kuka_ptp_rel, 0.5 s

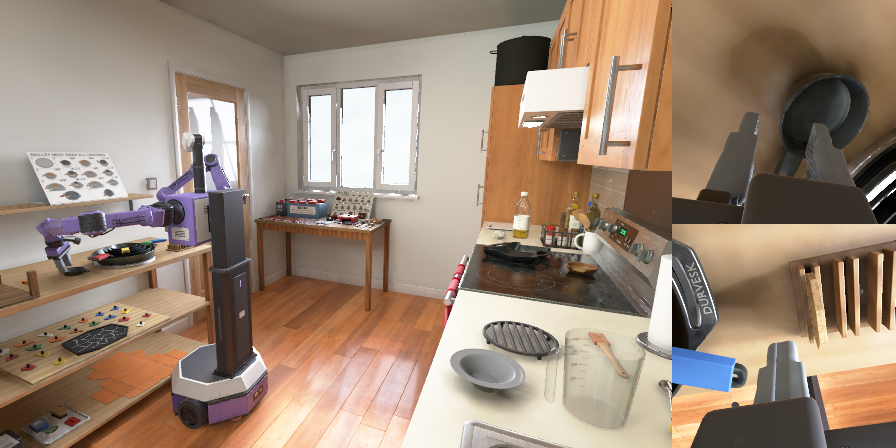R joints 149 21 39 122 -27 -63 81, 395 -101 136, 0 0 -100, -9 -100 0, 0. L joints 104 82 67 94 -49 -84 57, 493 433 54, 13 -29 -95, 40 -86 32, 39. Torso joints 706. Base. Camera -1265 1535 574, 34 -92 -19, -94 -34 0

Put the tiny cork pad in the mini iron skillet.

R: PTP_REL {A1 -0.01, A2 0.09, A3 -0.10, A4 -0.04, A5 -0.01, A6 -0.06, A7 -0.11}
L: PTP_REL {A1 0.06, A2 0.23, A3 -0.05, A4 0.51, A5 -0.21, A6 0.08, A7 0.28}
